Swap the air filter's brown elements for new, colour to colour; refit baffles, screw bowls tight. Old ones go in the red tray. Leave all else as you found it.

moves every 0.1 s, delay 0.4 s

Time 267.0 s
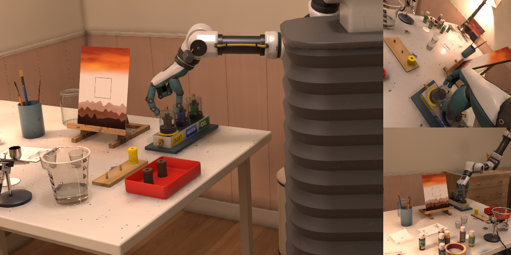C517 R474619678500600501400500501040t516519624i524574625m506574625r490541557l478540552e574566657

R501498501500452499500
R500498501499453499500
R500498500499456499500
R501498500500464500500
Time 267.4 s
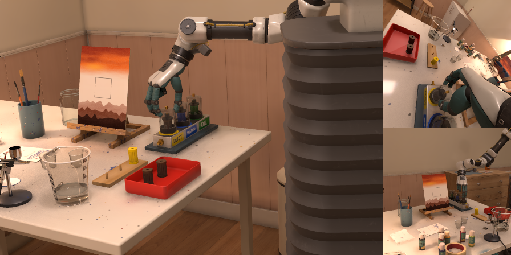C517 R474619678500600501421500439040t516519624i524573625m506574625r490542556l478542551e562560664

R501498499500480500500
hold
R501498499500499499500
hold
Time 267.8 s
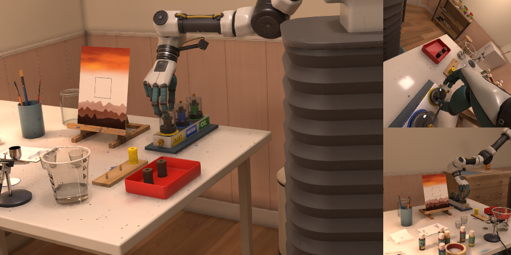C517 R474619678500600500474500403040t516520624i525574625m506575625r490542556l478542551e540552660

hold
R501498499500501500500t500512498i499493499m500493499
R501498499500503500500t500502500i500499500m500499500
R501498499500506500500t500498500i500502500m500502500
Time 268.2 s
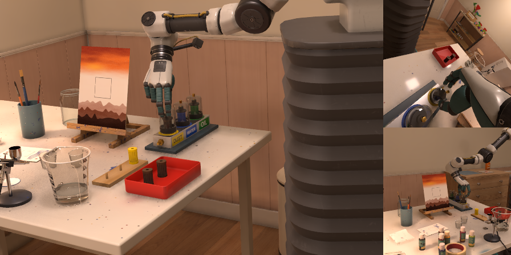C517 R474619678500600500486500401040t515520624i525574625m506575625r490542556l478542551e537550659

R501498500500512500500t500496500i500504500m500504500
R501499500500526500500
R501498499500540500500
R502498498500546501500m500500499
